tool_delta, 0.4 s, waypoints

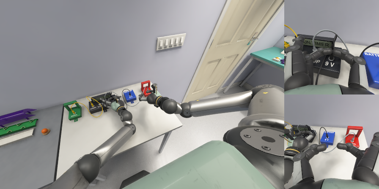R 13 510 491, -55 37 75, 81 1 58, 24, tips 0 -22 129, 23 103 129, 0 20 130, -23 99 132. L -235 606 535, -58 11 81, 82 7 57, 0, tips 0 11 130, 23 -78 146, 0 -5 133, -23 -78 145. Base. Camera 1478, 0 73 68, 100 0 0

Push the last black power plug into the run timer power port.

R500500501500500500499t500500500i500500500m500501500r500505496 L501500500500500500518t500509498i500476485m500487497r500478487
